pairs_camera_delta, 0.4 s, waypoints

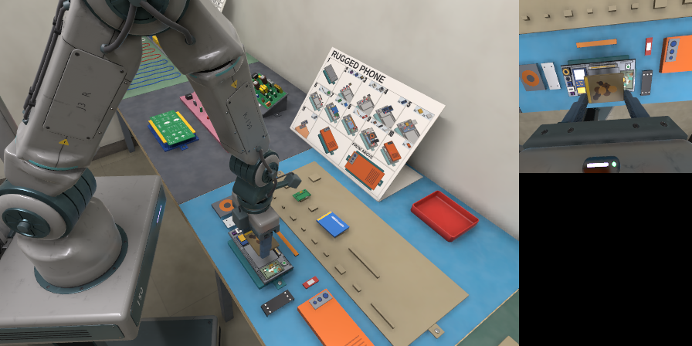R -9 147 766, 0 74 67, 54 57 -62, 67. Base. Camera 1523, 0 -74 -68

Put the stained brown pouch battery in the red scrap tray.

position x=+0 y=+0 z=+0 rotation rx=+0.3 ry=+0.2 rz=+0.4 grip=-10 | base forward=+7 left=+0 turn_left=-0.5
